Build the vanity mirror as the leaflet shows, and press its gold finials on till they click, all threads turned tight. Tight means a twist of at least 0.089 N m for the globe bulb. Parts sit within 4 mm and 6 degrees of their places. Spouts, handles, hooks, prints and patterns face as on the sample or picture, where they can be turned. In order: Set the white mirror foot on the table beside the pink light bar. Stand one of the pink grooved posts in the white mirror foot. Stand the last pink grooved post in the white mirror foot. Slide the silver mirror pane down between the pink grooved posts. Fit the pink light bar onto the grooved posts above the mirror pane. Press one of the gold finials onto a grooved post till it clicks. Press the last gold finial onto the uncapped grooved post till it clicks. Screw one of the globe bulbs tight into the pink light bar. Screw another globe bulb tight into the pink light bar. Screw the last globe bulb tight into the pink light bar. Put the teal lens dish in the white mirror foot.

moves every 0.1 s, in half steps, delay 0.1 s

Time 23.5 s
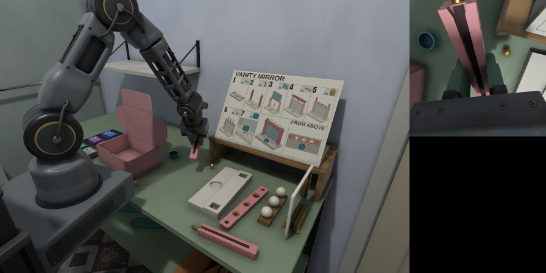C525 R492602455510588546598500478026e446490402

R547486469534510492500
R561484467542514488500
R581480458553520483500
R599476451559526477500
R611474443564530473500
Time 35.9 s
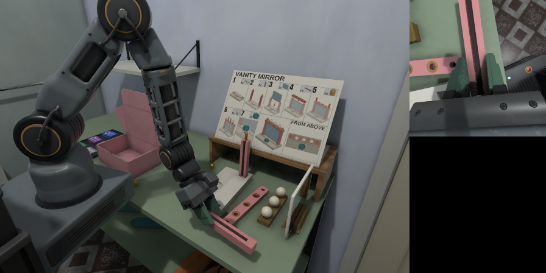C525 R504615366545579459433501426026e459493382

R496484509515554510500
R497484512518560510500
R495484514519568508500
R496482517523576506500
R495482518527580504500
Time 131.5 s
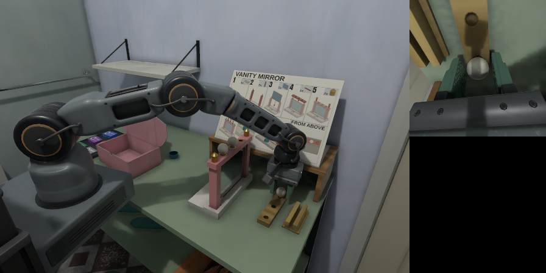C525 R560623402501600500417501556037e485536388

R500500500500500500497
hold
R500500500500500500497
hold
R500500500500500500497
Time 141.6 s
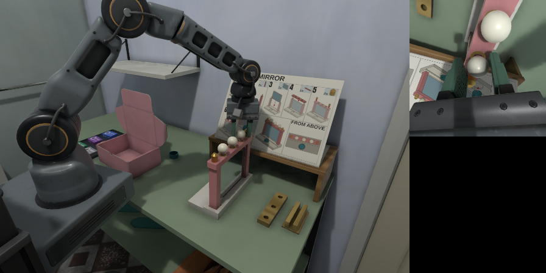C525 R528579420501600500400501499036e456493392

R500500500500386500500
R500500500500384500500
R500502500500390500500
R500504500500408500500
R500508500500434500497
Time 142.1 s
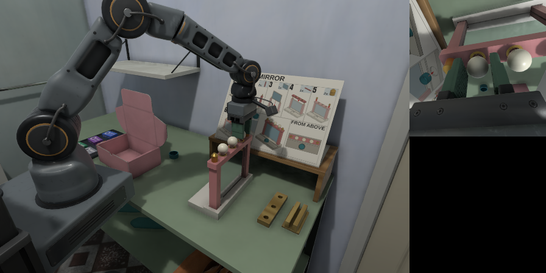C525 R528579420501600500450500413036e456493392

R500506500500464500500
hold
R500500500
hold
R500500500500500500497
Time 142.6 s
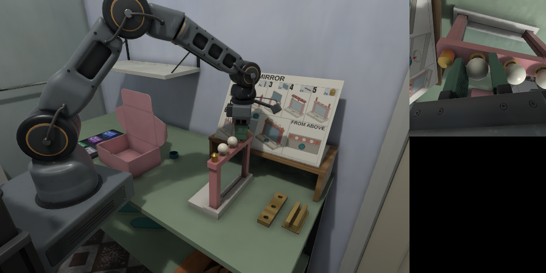C525 R528580420501600500479500402033e456493392

hold
R500500500500500500497
hold
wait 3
R500500500500522500500
R500500500500548500500
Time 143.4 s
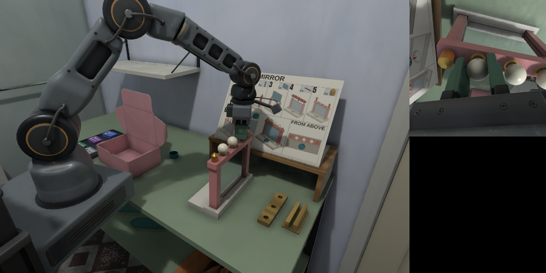C525 R528581420501600500479500402029e457493392

R500500500500576500500
R500500500500596500500
R500500500500606500500
R500500500500608500500
R500500500500608500500
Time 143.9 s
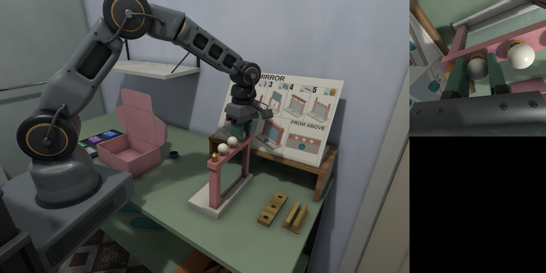C525 R528581420501600500416501446029e457493392

R500500500498610499500
R500500500498608499500
R500500500500608500500
R500500500500610500500
R500500500498610499500
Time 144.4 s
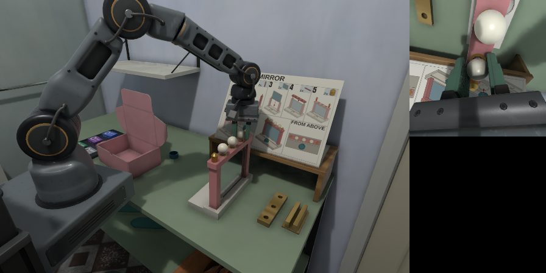C525 R528581420501600500409501541029e457494392

R500500500498608499500
R500500500500608500500
R501500498500608500500
R500500500498608499500
R500500500498608499500
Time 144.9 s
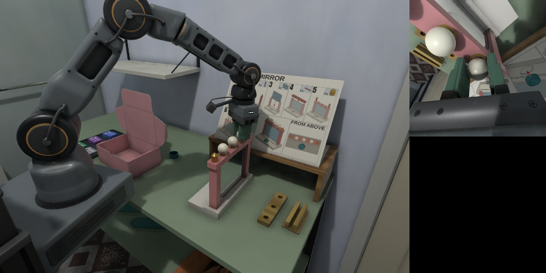C525 R528581420500600500475500597029e457494393

R500500500498608499500
R501500498498608499500
R500500500498608499500
R500500500498608499500
R500500500500610500500
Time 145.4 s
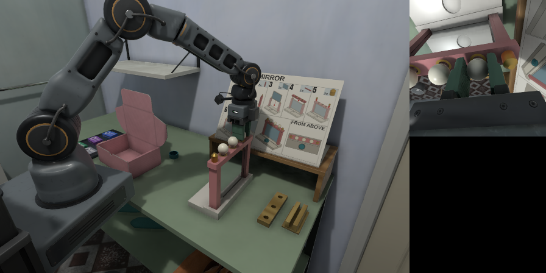C525 R528581420500600499574500568029e457494393

R500500500500608500500
R500500500500606500500
R500500500498596499500
R500500500498584499500
R500500500500566500500
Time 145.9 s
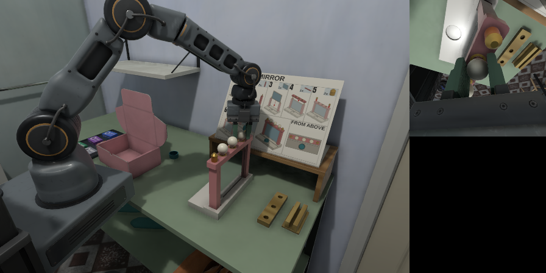C525 R528581420500600500599500488029e457494393

R500500500500550500500
R500500500500530500500
R500500500500494500500
hold
hold
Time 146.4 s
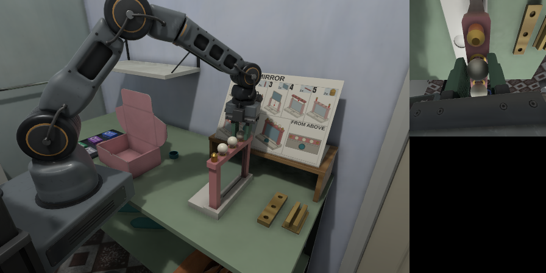C525 R528581420500600500590500457029e457494393

hold
hold
R500500500500502500500
R500500500500506500500
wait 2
R500500500500520500500
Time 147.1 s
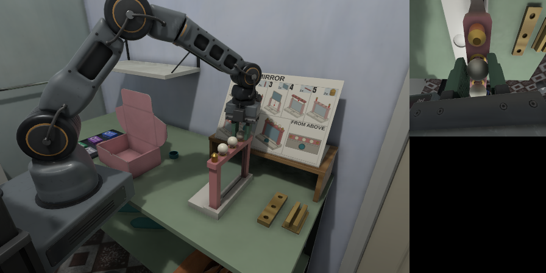C525 R528581420500600500590500457029e457494393

R500500500500542500500
R500500500498550499500
R500500500498548499500
R500500500500530500500
R500500500500512500500
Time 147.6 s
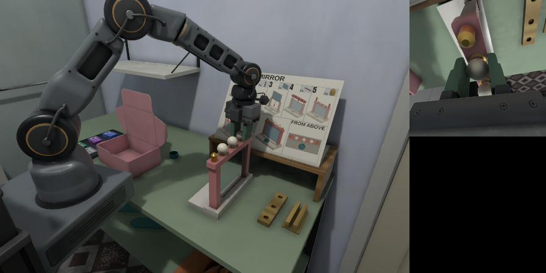C525 R528581420500600500570500429030e457494393

hold
hold
R500500500500502500508
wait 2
R500500500500500500500
hold
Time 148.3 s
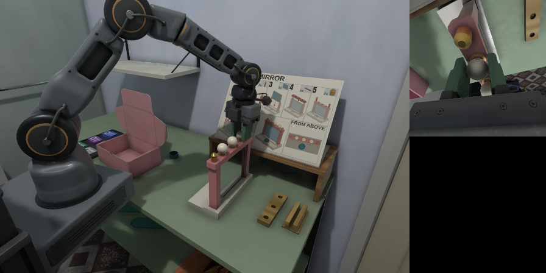C525 R528581420500600500569500427037e457494393

hold
R500498500
R500486500
R499472502
R495458504500496500500
R492454509501490498522
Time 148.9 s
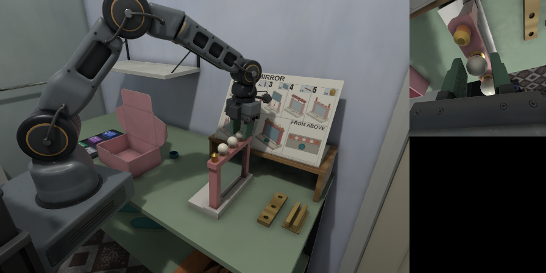C525 R528578420500600500569500427037e456493392

R480464518502480497500
R465480530505468496500
R450496546509452494500
R440510556512438493500
R434526562516428494500
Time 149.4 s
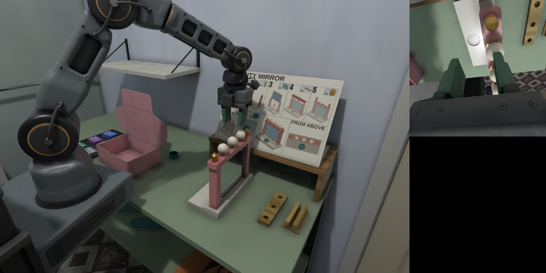C525 R521571427503600504584499446049e449488392

R433540563518424495500
R434548562518422498500
R435550560519422501500
R435554560519420503500
R436556558520420506500
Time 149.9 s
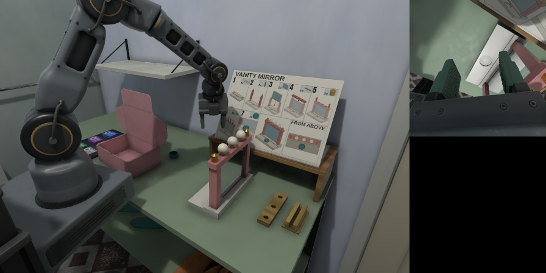C525 R504581443498598520599499511059e444486395

R435556557518422510500
R433556556517422511500
R431556555515420513500
R434554552513422516500
R434554552512420518500
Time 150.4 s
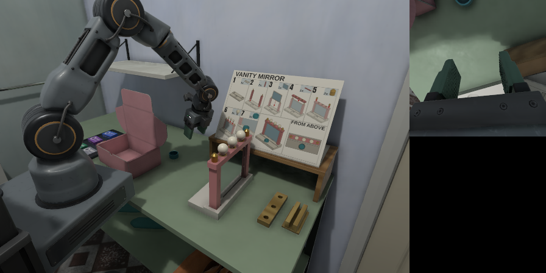C525 R484597460471593523561500579059e450496409

R435554550509422518500
R433554546507422519500
R436552541502426518500
R445542531500436517500
R454534522500448514500
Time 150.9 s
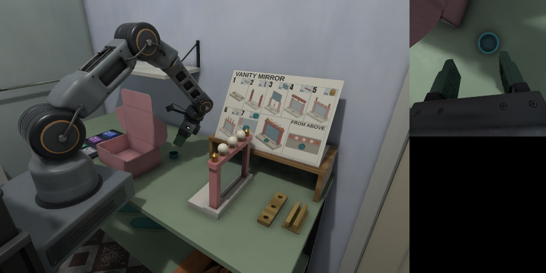C525 R469610471448586501502500600059e453510423

R465524515499464509500
R476518510499478504500
R488508504501488503500
hold
hold
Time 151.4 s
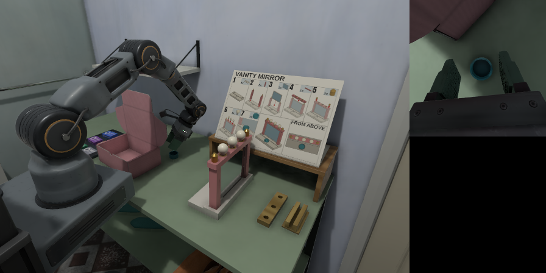C525 R460616475444581484471500596059e451520431

R500500500
R500502500
R506514502
R509526504
R511534502498502499500
R506534502
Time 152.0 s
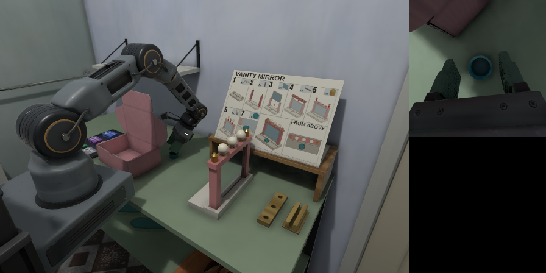C525 R462621475444581483472500596059e452523432

R503532499500500500500
R502528501
R502516501
hold
hold
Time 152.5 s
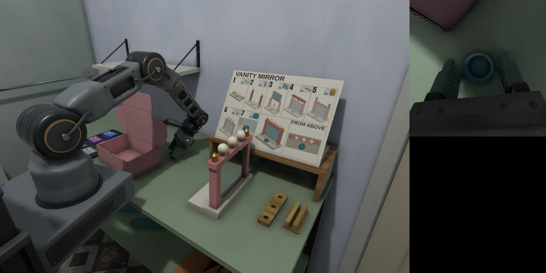C525 R462626475444581483472500596059e453528434

hold
R500500500500500500497
hold
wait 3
R500500500500500500497
hold
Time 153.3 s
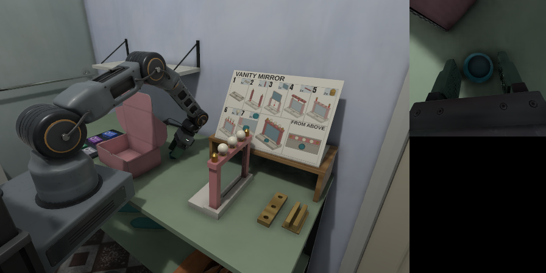C525 R462626475444581483472500596053e453528434

R500500500500500500497
hold
R500500500500500500497
hold
R500498500500500500497
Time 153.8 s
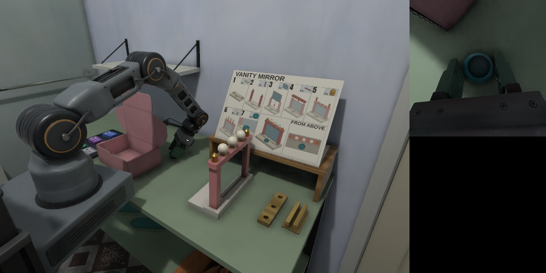C525 R462626475444581483472500596047e453528434

hold
R500500500500500500497
hold
R500500500500500500497
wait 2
R500494500
R500480500
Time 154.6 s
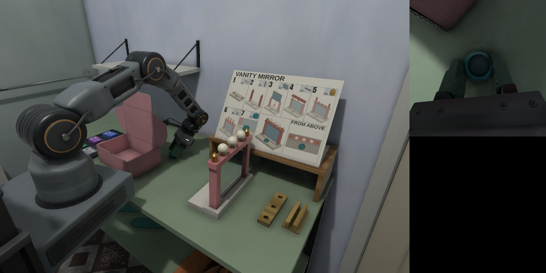C525 R462626475444581483472500596041e453527434

R503462495500498500500
R510450490499492502500
R523442477498480503500
R540440459498462506500
R557444437497446508500
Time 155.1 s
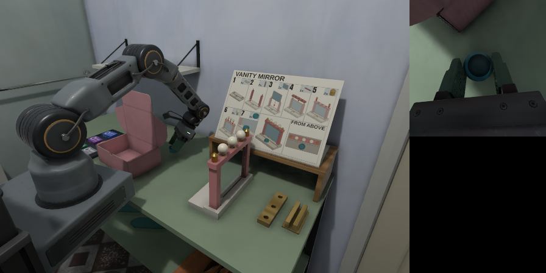C525 R465616473445581479465500594041e453522431

R569450419494432508500
R574460405495424504500
R572472394501418498500
R571486388504420498500
R574500391504422498500
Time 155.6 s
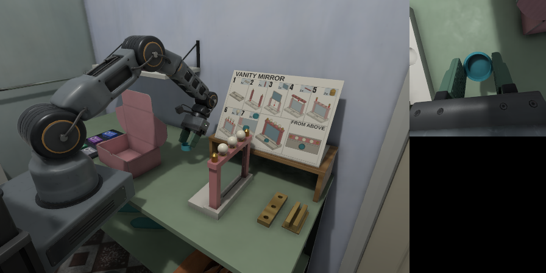C525 R483604449468579447414500551041e454512423

R578510396502424497500
R580518400504426498500
R573524410503432499500
R562532426503444499500
R545538448503458499500
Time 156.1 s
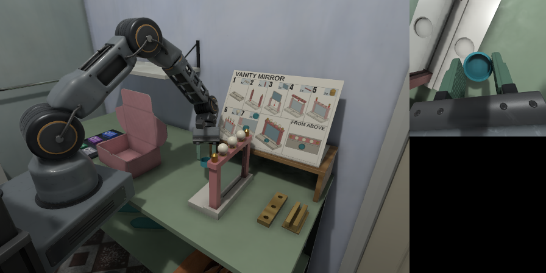C525 R503608423506581441400500491041e457505414

R530544467501472498500
R516542484500486500500
R504536493500494500500
R501524498
hold
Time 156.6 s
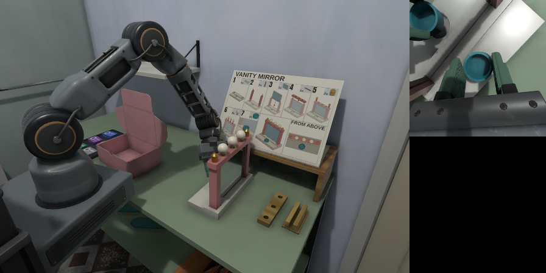C525 R508618417516581444404501473041e460509414

hold
hold
R500502500
R499506502
R499510502
R499510502
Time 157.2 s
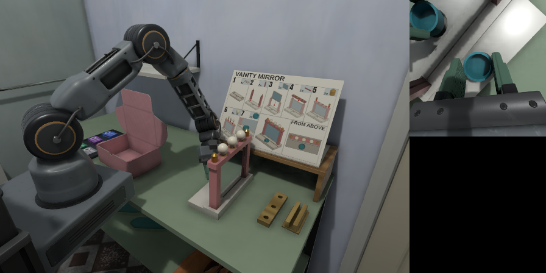C525 R508619417516581444404501473041e461510414

R499510502
R499510502
R500512500
R500512500
R500510500
